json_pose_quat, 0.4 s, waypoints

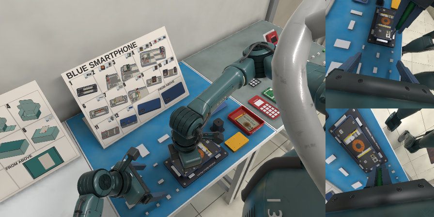R 346 -82 889, 0 0 -100, -83 56 0, 12. L 403 9 867, -16 -62 -76, -97 26 0, 100. Base. Camera 151 191 1525, 46 -48 -75, -77 -64 -7
{"right": {"position": [0.346, -0.082, 0.889], "rotation": [0.001, -0.472, 0.882, -0.001], "gripper": 0.012}, "left": {"position": [0.403, 0.009, 0.867], "rotation": [0.272, 0.573, -0.745, 0.209], "gripper": 0.100}, "base": [0.000, 0.000, 0.000]}

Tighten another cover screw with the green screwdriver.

{"right": {"position": [0.346, -0.083, 0.890], "rotation": [0.002, -0.825, 0.565, -0.001], "gripper": 0.000}}
